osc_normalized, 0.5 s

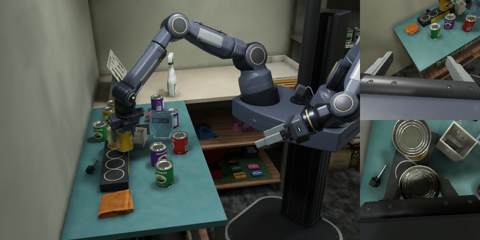R 561 -433 112, -8 -33 -94, -97 23 0, 67. L 457 151 283, 44 -74 -51, -90 -37 -24, 110. Base. Camera 1189 619 766, -60 -67 -44, -73 68 -4

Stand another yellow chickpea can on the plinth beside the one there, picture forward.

[0.175, -0.130, -0.146, 0.004, 0.008, -0.004, -0.03, 0.000, 0.000, 0.000, 0.000, 0.000, 0.000, -1.00, 0.000, 0.000, 0.000]
